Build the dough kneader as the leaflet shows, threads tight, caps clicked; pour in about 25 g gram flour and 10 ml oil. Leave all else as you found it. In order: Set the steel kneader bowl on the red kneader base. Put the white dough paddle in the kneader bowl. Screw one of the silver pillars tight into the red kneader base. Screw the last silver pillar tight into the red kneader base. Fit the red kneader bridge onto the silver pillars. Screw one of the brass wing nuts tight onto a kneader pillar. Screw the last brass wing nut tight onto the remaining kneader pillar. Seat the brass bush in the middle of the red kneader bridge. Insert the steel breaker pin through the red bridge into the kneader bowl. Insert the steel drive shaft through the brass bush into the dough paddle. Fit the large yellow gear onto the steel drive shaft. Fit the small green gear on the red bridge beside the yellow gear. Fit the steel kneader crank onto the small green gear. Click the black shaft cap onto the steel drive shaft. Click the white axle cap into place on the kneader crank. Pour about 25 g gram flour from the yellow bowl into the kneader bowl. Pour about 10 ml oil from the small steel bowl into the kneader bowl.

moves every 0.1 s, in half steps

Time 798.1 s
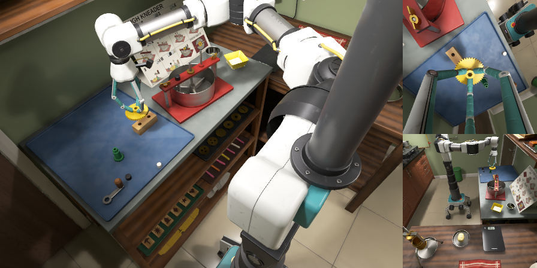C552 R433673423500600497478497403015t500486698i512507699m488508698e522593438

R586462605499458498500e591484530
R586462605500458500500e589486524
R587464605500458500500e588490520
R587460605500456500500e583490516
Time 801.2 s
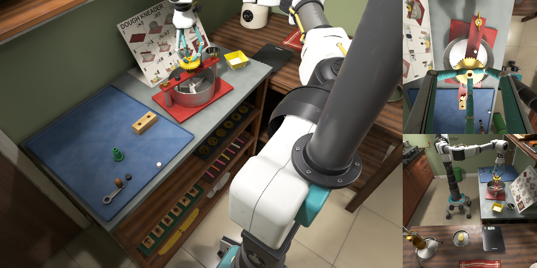C552 R478666479503600497538497408015t500486698i512507699m488508698e561591445

R501504496
R501506496
R501506496
hold
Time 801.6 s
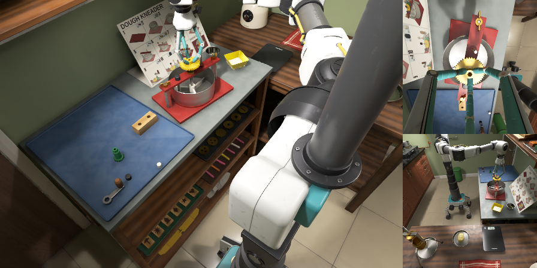C552 R478667479503600498538497408015t500486698i512507699m488508698e561592445

R499502496
hold
hold
R501496497
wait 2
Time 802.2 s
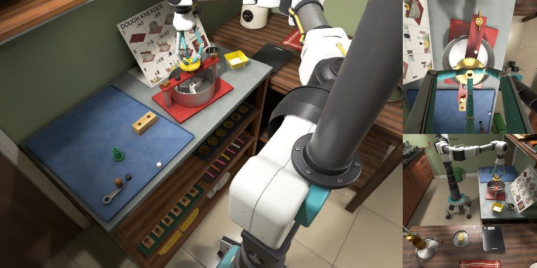C552 R478668479503600498538497408015t500486698i512507699m488508698e561592445

hold
R499508496
R499518496e496500501
R499528496i466482483m533480483e494506500
R499530496
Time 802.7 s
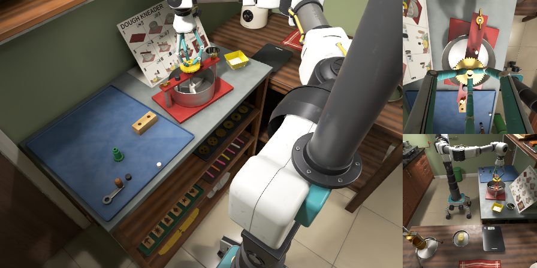C552 R477670479503600498538497408015t500486698i512507699m488508698e560592445

R499528496
R499524496
R501514497
hold
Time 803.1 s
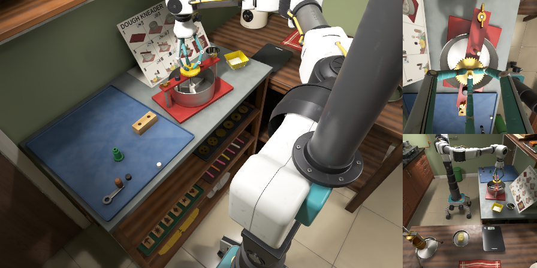C552 R477675479503600498538497408015t500486698i512507699m488507698e560594445

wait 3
Rt500512496i482490493m517490493
Rt500499500i500500501m500500501
Ri501500500m499500500
Rt500499500i501501500m499500500
Rt500499500i501501499m499501499
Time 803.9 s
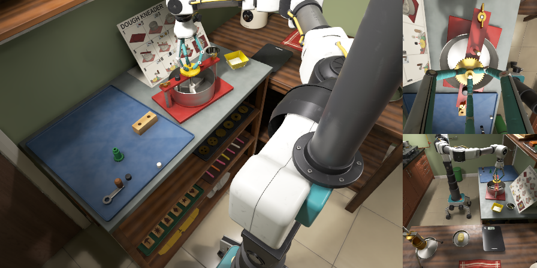C552 R477675479503600498538497408019t500484698i514508699m486508699e560594445

Rt500498500i502501500m498501500
Rt500490500i508504500m492505500
Rt500488501m490505501
Rt500488501m490505501
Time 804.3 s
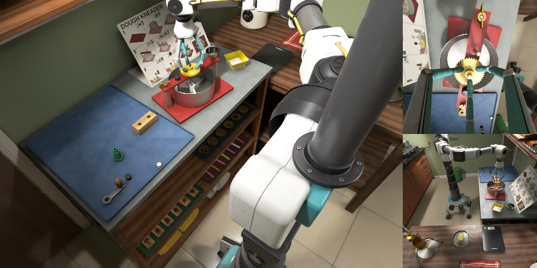C552 R477675479503600498538497408037t500474698i521512699m478513699e560594445

Rt500492501i502501500m493503501
R499492496t500497502m497502501
R499478496t500505499i493496498m508496498
R498460494500502500500t500516496i481489494m521488494
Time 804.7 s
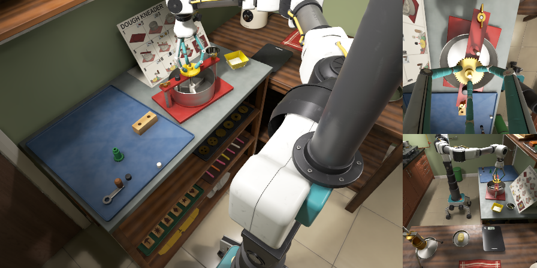C552 R477674479503600498538497408033t500474698i517510698m480512698e560594445

R496438493t500525492i471483488m531482488
R486438477500506500500t500495502i510505503m492504503
R469458455500512500500i520512507m482511507
R449484430500520500500i517511506
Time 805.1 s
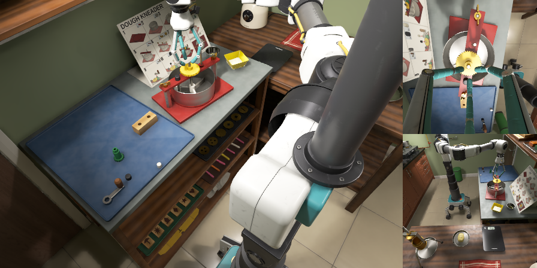C552 R475666477503600498535497407030t500477699i518510699m482510699e560591445

R432504410502526499500m495503501
R421514397502528499500
R417520390502530499500
R416522388501532502500e438498496
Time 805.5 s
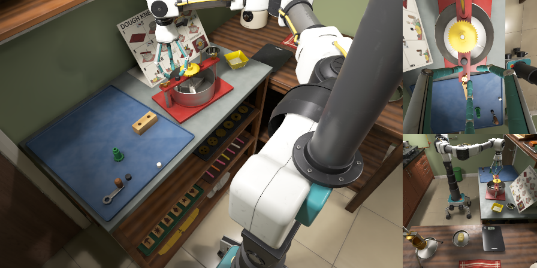C552 R463668461503600498521498402040t500474699i523513700m477513700e552592445

R417524390501532502500e435494493
R417522390501532502500e430494491
R417524390501532502500
R417524390501532502500
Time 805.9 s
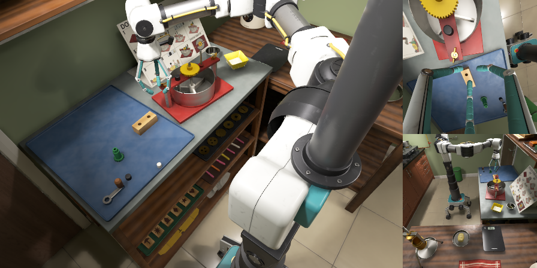C552 R447672441501600499500499400040t500474699i523513700m477513700e539592443

R417524390501532502500
R417524390501532502500
R417524390501530502500e409510470
R417526390501530502500
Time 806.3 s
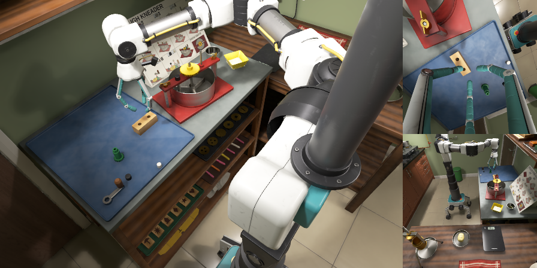C552 R435677426501600499484499401040t500474699i523513700m477513700e525594439

R418524392501532502500
R419526389501532502500
R417524390501532502500
R421526395501530502500e414518447
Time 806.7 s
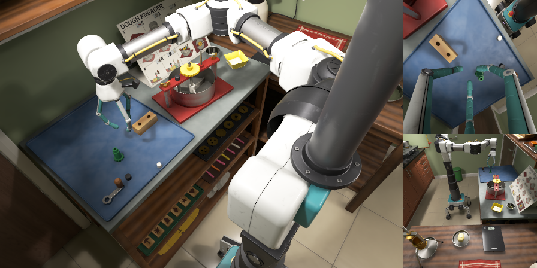C552 R419681406500600499464499407040t500474699i523513700m477513700e509597432

R428528405501526502500
R446534427501520502500
R467538454501512502500
R485532478
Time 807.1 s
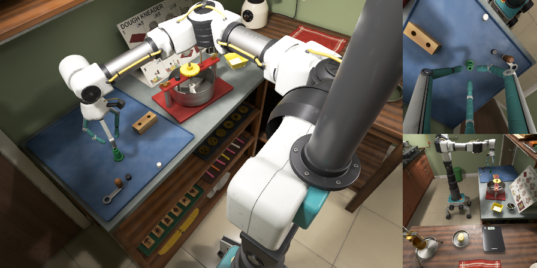C552 R411687395500600500454500411040t500474699i523513700m477513700e497600424

R498520492
R501508497
hold
hold
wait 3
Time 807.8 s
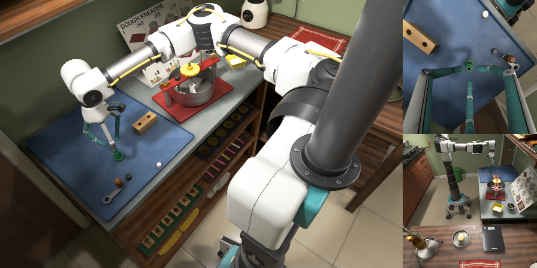C552 R410690394499600499454499411040t500474699i523513700m477513700e497602424

R501512497
R500528500
R502552499
R500562500
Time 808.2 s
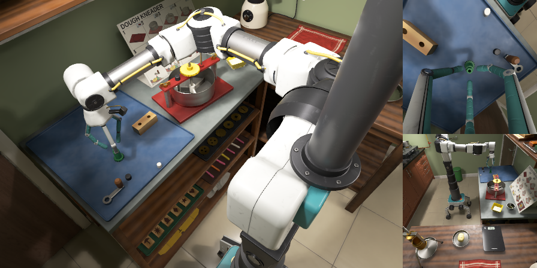C552 R410695395499600499454499411040t500474699i523513700m477513700e497604423

R501560497e493530492
R499544498
R501524496
R501510497
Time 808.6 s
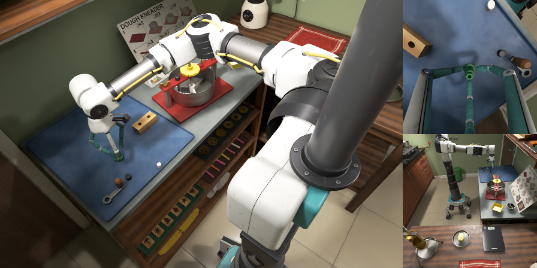C552 R410702395499600499454499411040t500474699i523513700m477513700e496608422

hold
hold
hold
Rt500502500i497499500m503499500
Rt500508500i492496500m508496500
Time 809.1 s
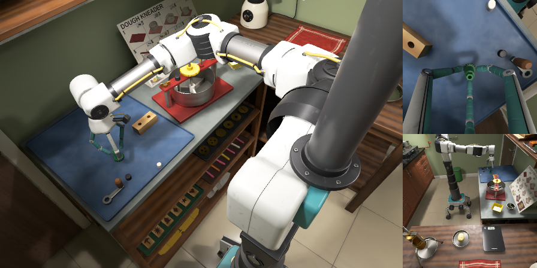C552 R410703395499600499454499411039t500474699i522513700m478513700e496608422

Rt500511500i489494500m511494500
Rt500507501i499499500m505497500
Rt500506498i491494497m509495497
Rt500515494i479488491m521488491
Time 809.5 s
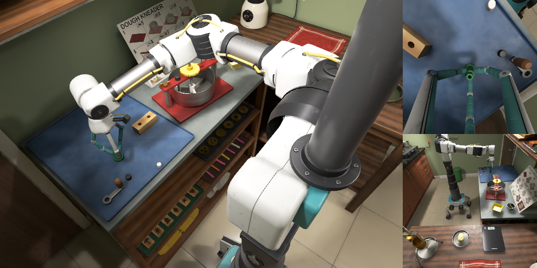C552 R410703395499600499454499411019t500484699i514508699m487508699e496608422

Rt500521491i471483486m528483486
Ri473484487
Rm526483487
hold
R501496496
R501484497
